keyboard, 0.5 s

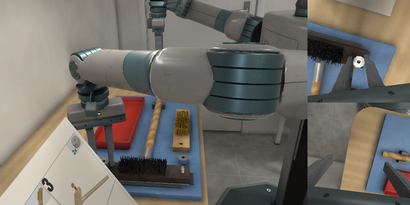R 13 337 1124, 0 100 0, -6 0 -100, 128. L -146 442 563, 0 100 0, -96 0 -29, 27. Camera 505, -2 44 90, 100 4 0

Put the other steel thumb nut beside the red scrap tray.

L> a1 r3 e1 x10
